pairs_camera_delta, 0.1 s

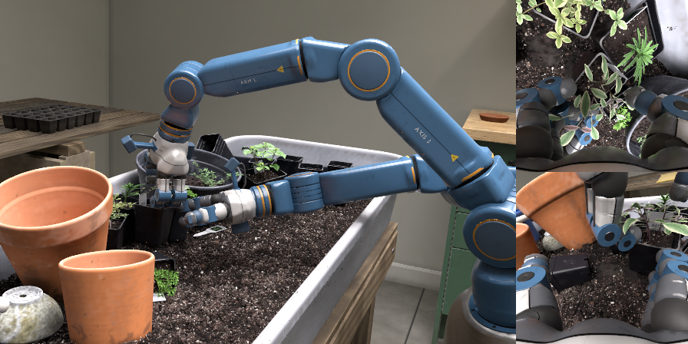R -122 79 1107, -96 18 -22, -22 1 98, 115, tips 0 -72 115, 15 69 118, -15 70 117. L -189 31 1149, -31 84 45, -42 -55 72, 50, tips 0 37 108, 15 -36 111, -15 -35 110. Camera 455, 6 -97 -25

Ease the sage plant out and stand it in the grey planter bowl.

R: position x=+0 y=+0 z=+0 thumb thumb_x=+0 thumb_y=+0 thumb_z=+0 index index_x=+0 index_y=+1 index_z=+0 middle middle_x=+0 middle_y=+0 middle_z=+0 | L: position x=-4 y=+2 z=-2 rotation rx=-2.3 ry=-0.3 rz=-3.5 grip=+1 thumb thumb_x=+0 thumb_y=+0 thumb_z=+0 index index_x=-2 index_y=+0 index_z=+0 middle middle_x=+2 middle_y=+0 middle_z=+1
